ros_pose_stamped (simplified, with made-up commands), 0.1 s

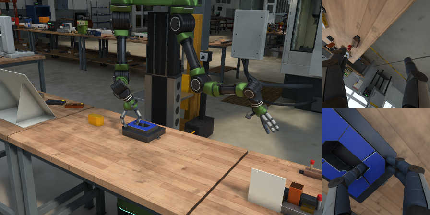R 395 57 949, 18 10 -98, 67 -74 5, 48, tips 0 -33 145, 12 31 147, -12 32 146. L 246 825 1026, 19 62 -77, -83 -32 -46, 126, tips 0 75 145, 12 -74 147, -12 -74 147. Base. Camera 1803 992 1621, -84 -44 -32, -47 88 2
right_pose: {position: {x: 0.3949, y: 0.0566, z: 0.9490}, orientation: {x: -0.926, y: -0.362, z: -0.103, w: 0.015}}
right_gripper: {position: 0.0475}
right_thumb: {thumb_x: 0.0000, thumb_y: -0.0330, thumb_z: 0.1451}
right_index: {index_x: 0.0115, index_y: 0.0313, index_z: 0.1466}
right_middle: {middle_x: -0.0115, middle_y: 0.0318, middle_z: 0.1464}
left_pose: {position: {x: 0.2463, y: 0.8249, z: 1.0264}, orientation: {x: -0.808, y: 0.479, z: 0.081, w: 0.333}}
left_gripper: {position: 0.1261}
left_thumb: {thumb_x: 0.0000, thumb_y: 0.0752, thumb_z: 0.1454}
left_index: {index_x: 0.0115, index_y: -0.0741, index_z: 0.1465}
left_middle: {middle_x: -0.0115, middle_y: -0.0741, middle_z: 0.1465}
base: {forward: 0.0000, left: 0.0000, turn_left: 0.000}

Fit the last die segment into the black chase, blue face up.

right_pose: {position: {x: 0.3945, y: 0.0559, z: 0.9594}, orientation: {x: -0.926, y: -0.362, z: -0.103, w: 0.015}}
right_gripper: {position: 0.0586}
right_thumb: {thumb_x: 0.0000, thumb_y: -0.0420, thumb_z: 0.1451}
right_index: {index_x: 0.0115, index_y: 0.0403, index_z: 0.1466}
right_middle: {middle_x: -0.0115, middle_y: 0.0428, middle_z: 0.1464}
left_pose: {position: {x: 0.2465, y: 0.8250, z: 1.0263}, orientation: {x: -0.808, y: 0.479, z: 0.081, w: 0.333}}
base: {forward: 0.0002, left: 0.0001, turn_left: 0.000}
